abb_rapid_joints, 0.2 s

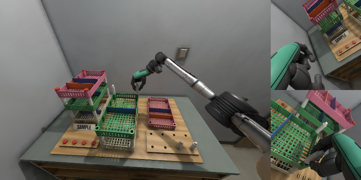R joints 74 28 -53 68 93 -79 -43, 575 -72 1131, 1 8 -100, 23 97 8, 8, tips 15 36 124, 24 62 126, 6 55 123, -10 43 56, -22 41 51. L joints 90 136 -59 131 117 -75 -10, 228 447 1241, 0 0 -100, -99 15 0, 19, tips 17 -23 107, 17 -71 107, 7 -44 74, -10 -40 66, -21 -39 60. Torso joints 364. Base. Camera 102 -8 1441, 82 -9 -56, -10 -99 0
T_ROB_R: MoveAbsJ [73.8,27.6,-53.4,68.4,93.1,-78.6,-43.2], vmax, fine, tool0;
T_ROB_R: g_MoveTo 7.5;
T_ROB_R: Set_thumb [15.0,35.7,123.7];
T_ROB_R: Set_index [23.7,61.9,125.6];
T_ROB_R: Set_middle [5.8,54.6,122.8];
T_ROB_R: Set_ring [-9.9,43.3,55.7];
T_ROB_R: Set_little [-21.7,41.4,50.9];
T_ROB_L: MoveAbsJ [89.9,136.3,-59.3,130.7,117.3,-74.7,-9.7], vmax, fine, tool0;
T_ROB_L: g_MoveTo 18.7;
T_ROB_L: Set_thumb [16.8,-23.4,106.6];
T_ROB_L: Set_index [16.8,-70.6,107.4];
T_ROB_L: Set_middle [6.5,-43.6,73.9];
T_ROB_L: Set_ring [-10.0,-40.3,66.0];
T_ROB_L: Set_little [-21.4,-39.0,59.6];
Set_torso [364.3];
Set_base [0.0,0.0,0.0];

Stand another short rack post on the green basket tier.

T_ROB_R: MoveAbsJ [73.8,26.3,-53.6,66.2,92.4,-77.6,-44.6], vmax, fine, tool0;
T_ROB_R: g_MoveTo 0.0;
T_ROB_R: Set_thumb [18.6,59.7,113.8];
T_ROB_R: Set_index [20.7,43.7,118.5];
T_ROB_R: Set_middle [5.7,49.8,120.1];
T_ROB_R: Set_ring [-10.3,42.9,55.6];
T_ROB_R: Set_little [-21.2,41.2,51.2];
T_ROB_L: MoveAbsJ [90.0,136.4,-59.2,130.7,117.4,-74.8,-9.7], vmax, fine, tool0;
T_ROB_L: g_MoveTo 18.9;
T_ROB_L: Set_thumb [16.8,-23.3,106.8];
T_ROB_L: Set_index [17.3,-71.0,107.9];
T_ROB_L: Set_middle [6.4,-43.6,74.5];
T_ROB_L: Set_ring [-10.0,-40.0,66.0];
T_ROB_L: Set_little [-21.1,-39.4,59.6];
